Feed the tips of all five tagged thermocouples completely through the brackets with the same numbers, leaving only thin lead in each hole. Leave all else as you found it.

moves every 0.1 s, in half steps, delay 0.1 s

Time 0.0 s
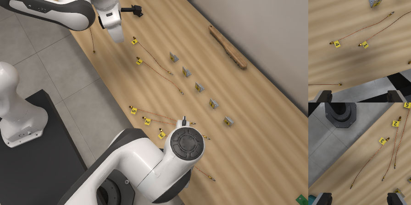C566 R497691285493599509518492598080e430593196 L445688410508600499525497403080e334598372

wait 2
R500502500498496498500
R502506500496488496500
R502512500494482494500
R502516500491476493500
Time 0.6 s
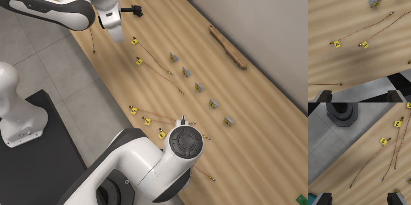C566 R497692285494600508514493599080e431593197 L445688410508600499525497403080e334598372

R504518500487468491500e503502520
R506522500485460491500e504502526
R504526500483454491500e508502526
R504530500481448491500e514504525
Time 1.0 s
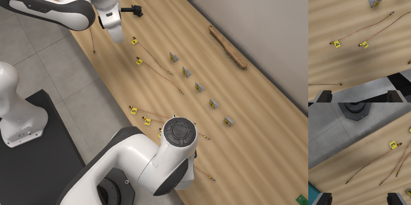C566 R498696285500600498489502599080e432593201 L445688410508600499525497403080e334598372

R506530504479442491500e516504527
R506532506477436491500e520506529
R505534508476430494500e524506526
R503534512476424496500
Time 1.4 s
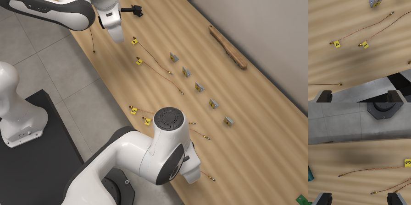C566 R499702286510598484447519583080e436594207 L445688410508600499525497403080e334598372

R503532516476420498500
R501528522474418500500
R498524530474414500500e537510516
R496518536476412502500e543510507
